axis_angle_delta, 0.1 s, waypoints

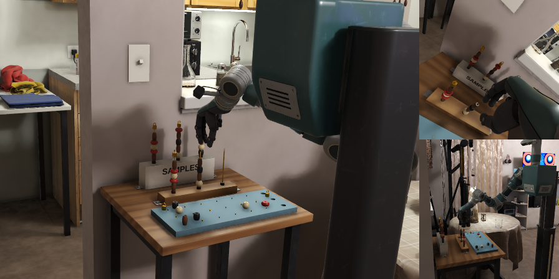R 580 -74 184, 5 0 -100, 100 0 5, 20, tips 15 29 124, 24 64 126, 6 64 125, -10 40 66, -22 39 60. Base. Camera -636 640 574, 83 -49 -26, -50 -86 5

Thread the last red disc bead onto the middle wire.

position: 0.0 0.0 0.0; rotation: -0.19 0.19 -0.96 0.4; gripper: 2.1; thumb: 0.0 -0.2 0.1; index: 0.0 0.3 0.1; middle: 0.0 -0.1 -0.1; ring: 0.0 0.0 0.0; little: 0.1 0.0 -0.1
base: 0.0 -0.1 0.0
